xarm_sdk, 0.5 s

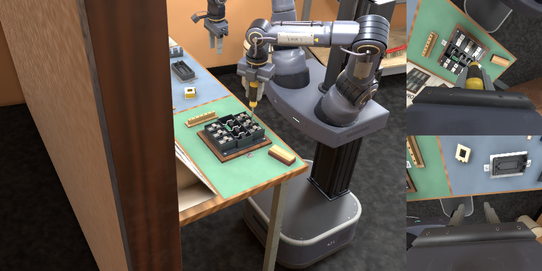R 339 -290 1028, 0 0 -100, 0 -100 0, 45. L 416 96 1064, 0 0 -100, -52 85 0, 29. Base. Camera 1146 1092 1915, -36 -67 -64, -88 48 0
right.set_servo_cartesian([339.3, -290.2, 1028.0, -179.9, 0.1, 0.2])
right.set_gripper_position(351)
left.set_servo_cartesian([416.4, 96.3, 1064.0, 179.9, -0.1, -148.4])
left.set_gripper_position(223)
base.move(0.0, 0.0, 0.0)

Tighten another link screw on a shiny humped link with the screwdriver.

right.set_servo_cartesian([339.4, -290.1, 1027.8, -179.8, 0.1, 0.2])
left.set_servo_cartesian([415.5, 97.6, 1064.5, 179.8, 0.0, -89.7])
left.set_gripper_position(2)
